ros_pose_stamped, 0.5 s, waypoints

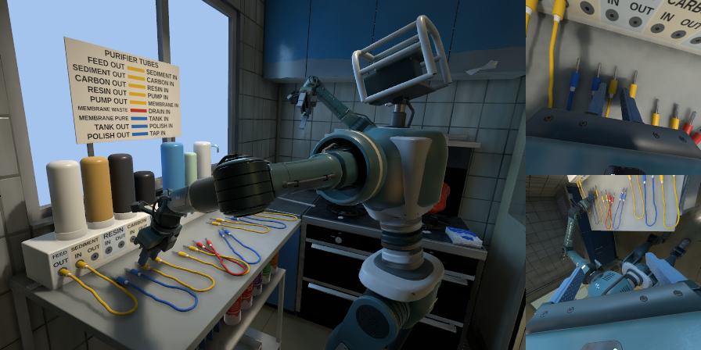R 451 -70 437, -32 65 -69, 35 -60 -72, 110. L 403 581 36, 46 21 -86, 41 -91 0, 26. Base. Camera -293 778 431, 74 -64 -22, -65 -76 4
right_pose: {position: {x: 0.4510, y: -0.0700, z: 0.4373}, orientation: {x: -0.890, y: -0.231, z: 0.080, w: 0.385}}
right_gripper: {position: 0.1100}
left_pose: {position: {x: 0.4033, y: 0.5809, z: 0.0361}, orientation: {x: -0.944, y: -0.200, z: -0.255, w: 0.055}}
left_gripper: {position: 0.0264}
base: {forward: 0.0000, left: 0.0000, turn_left: 0.000}

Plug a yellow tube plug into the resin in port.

right_pose: {position: {x: 0.4505, y: -0.0705, z: 0.4372}, orientation: {x: -0.890, y: -0.229, z: 0.081, w: 0.385}}
left_pose: {position: {x: 0.4073, y: 0.5824, z: 0.0148}, orientation: {x: -0.945, y: -0.200, z: -0.255, w: 0.053}}
base: {forward: 0.0004, left: 0.0003, turn_left: -0.001}
